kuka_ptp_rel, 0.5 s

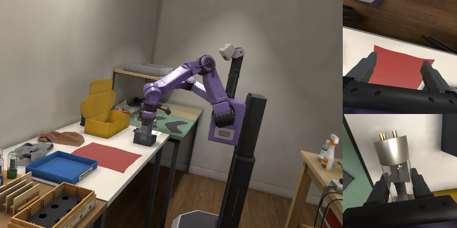R joints 111 17 63 79 88 90 -149, 556 -60 86, 0 0 -100, 6 100 0, 46. L joints 153 -10 -37 110 47 -66 -30, 429 422 149, 0 0 -100, 0 100 0, 94. Torso joints 660. Base. Camera 158 1666 554, 13 -97 -22, -97 -17 17

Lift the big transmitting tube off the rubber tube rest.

R: PTP_REL {A1 4.30, A2 -0.06, A3 1.49, A4 1.09, A5 1.21, A6 4.31, A7 -0.80}
R: GRIP(41.9)
L: PTP_REL {A1 -0.04, A2 0.00, A3 0.02, A4 -0.05, A5 0.00, A6 -0.02, A7 0.04}
